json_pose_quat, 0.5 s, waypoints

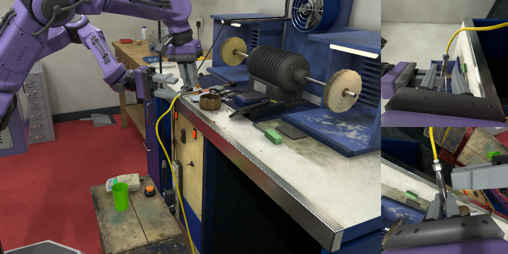R 604 -183 1024, 22 -1 -98, -61 78 -14, 15. L 548 -182 1010, 64 -77 -3, 11 13 -99, 37. Camera 230 -1045 1301, 36 84 -41, 92 -40 1
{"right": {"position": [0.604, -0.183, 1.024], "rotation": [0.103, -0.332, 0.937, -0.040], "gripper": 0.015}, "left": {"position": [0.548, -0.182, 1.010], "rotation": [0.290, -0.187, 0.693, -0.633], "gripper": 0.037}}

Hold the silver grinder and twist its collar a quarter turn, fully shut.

{"right": {"position": [0.603, -0.183, 1.024], "gripper": 0.000}, "left": {"position": [0.571, -0.211, 1.012], "rotation": [0.293, -0.184, 0.691, -0.635], "gripper": 0.034}}
